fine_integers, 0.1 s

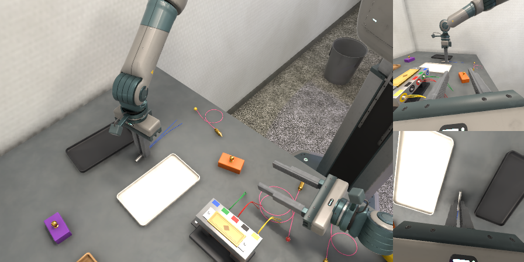R 717 -224 13, 0 0 -100, 48 -88 0, 8. L 476 69 115, 39 -90 -17, -89 -42 18, 61. Base. Camera 830 351 797, -29 -57 -77, -89 45 0
71716,-22448,1338,30421,7747,-78,813,47625,6916,11534,17115,-9077,12732,6095,0,0,0

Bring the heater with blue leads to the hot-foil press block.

70652,-22203,4670,30420,7750,-49,14,47578,6921,11589,17109,-9075,12736,6095,2,-1,-1
